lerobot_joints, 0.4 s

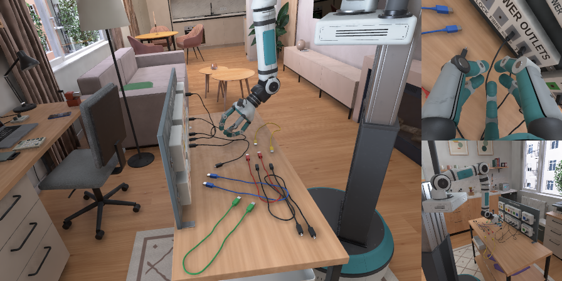R joints -43 71 115 -3 -56 105, 450 382 930, 54 56 -63, 58 -79 -21, 25, tips 0 -21 146, 19 -6 146, 12 16 147, -12 16 146, -20 -6 146. Torso joints 943. Base. Camera 21 1221 1410, 45 -75 -48, -88 -47 -9
{"j1.pos": -43.2, "j2.pos": 70.6, "j3.pos": 114.6, "j4.pos": -2.8, "j5.pos": -56.2, "j6.pos": 105.2, "grip.pos": 16, "thumb_x.pos": 0.0, "thumb_y.pos": -20.5, "thumb_z.pos": 146.4, "index_x.pos": 19.3, "index_y.pos": -6.1, "index_z.pos": 146.4, "middle_x.pos": 11.8, "middle_y.pos": 16.3, "middle_z.pos": 146.6, "ring_x.pos": -12.0, "ring_y.pos": 16.5, "ring_z.pos": 146.2, "little_x.pos": -19.7, "little_y.pos": -6.4, "little_z.pos": 146.3, "t1.pos": 943.2, "forward.pos": 0.0, "left.pos": 0.0, "turn_left.pos": 0.0}

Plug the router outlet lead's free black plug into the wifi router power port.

{"j1.pos": -43.1, "j2.pos": 73.9, "j3.pos": 107.6, "j4.pos": -14.9, "j5.pos": -41.5, "j6.pos": 106.9, "grip.pos": 16, "thumb_x.pos": 0.0, "thumb_y.pos": -20.6, "thumb_z.pos": 146.4, "index_x.pos": 19.2, "index_y.pos": -5.7, "index_z.pos": 146.2, "middle_x.pos": 11.6, "middle_y.pos": 16.7, "middle_z.pos": 146.4, "ring_x.pos": -12.1, "ring_y.pos": 16.5, "ring_z.pos": 146.2, "little_x.pos": -19.8, "little_y.pos": -6.6, "little_z.pos": 146.4, "t1.pos": 943.1, "forward.pos": 0.0, "left.pos": 0.0, "turn_left.pos": 0.0}
